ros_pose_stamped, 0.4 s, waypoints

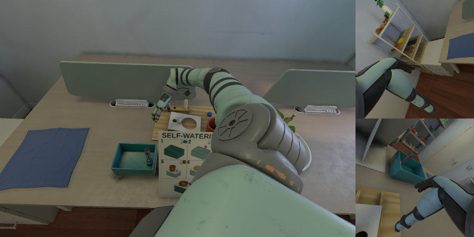R 430 -471 882, 4 8 -100, 8 99 8, 81, tips 13 -10 104, 18 88 104, 3 89 105. L 384 409 1393, 0 0 -100, -100 0 0, 81, tips 13 10 103, 18 -89 104, 3 -90 105. Base. Head -54 48. Camera 55 -64 1482, 37 -54 -75, -81 -59 3
right_pose: {position: {x: 0.4296, y: -0.4706, z: 0.8817}, orientation: {x: 0.039, y: 0.998, z: 0.041, w: 0.019}}
right_gripper: {position: 0.0806}
right_thumb: {thumb_x: 0.0128, thumb_y: -0.0096, thumb_z: 0.1036}
right_index: {index_x: 0.0181, index_y: 0.0884, index_z: 0.1045}
right_middle: {middle_x: 0.0030, middle_y: 0.0887, middle_z: 0.1051}
left_pose: {position: {x: 0.3844, y: 0.4095, z: 1.3931}, orientation: {x: -0.706, y: 0.708, z: 0.001, w: 0.002}}
left_gripper: {position: 0.0806}
left_thumb: {thumb_x: 0.0127, thumb_y: 0.0104, thumb_z: 0.1033}
left_index: {index_x: 0.0178, index_y: -0.0891, index_z: 0.1043}
left_middle: {middle_x: 0.0034, middle_y: -0.0895, middle_z: 0.1052}
base: {forward: 0.0000, left: 0.0000, turn_left: 0.000}
head: {pan: -0.937, tilt: 0.831}

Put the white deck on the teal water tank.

right_pose: {position: {x: 0.4165, y: -0.5050, z: 0.8657}, orientation: {x: 0.261, y: 0.964, z: 0.041, w: 0.018}}
right_thumb: {thumb_x: 0.0128, thumb_y: -0.0093, thumb_z: 0.1038}
right_middle: {middle_x: 0.0030, middle_y: 0.0889, middle_z: 0.1051}
left_pose: {position: {x: 0.3844, y: 0.4096, z: 1.3928}, orientation: {x: -0.706, y: 0.708, z: 0.001, w: 0.001}}
head: {pan: -0.934, tilt: 0.831}
